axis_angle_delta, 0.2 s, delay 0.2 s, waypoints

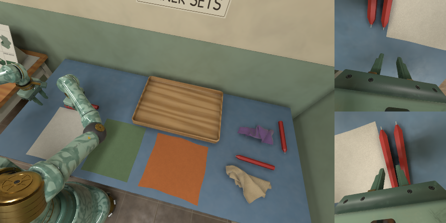R 537 -10 46, 0 17 -98, 100 -4 -1, 31. L 505 169 86, 1 -2 -100, -100 3 -1, 36. Base. Camera 118 -584 874, 53 7 -85, 22 -97 5

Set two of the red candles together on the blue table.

right position: 1.1 -0.3 0.0; rotation: -0.01 -0.06 -1.00 0.8; gripper: 8.0
left position: 0.0 -0.1 0.0
base: 0.0 0.0 0.0
